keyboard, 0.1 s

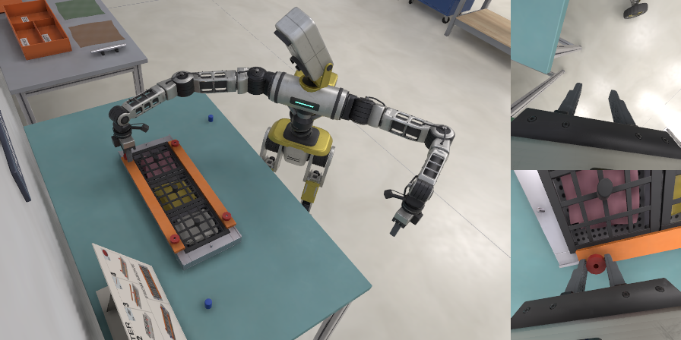R -410 1179 1139, 1 100 0, 54 0 -84, 32. L 617 1116 806, 0 100 0, 70 0 71, 50. Base. Camera 1267, 7 73 68, 100 -9 0

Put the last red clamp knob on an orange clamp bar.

R> x12
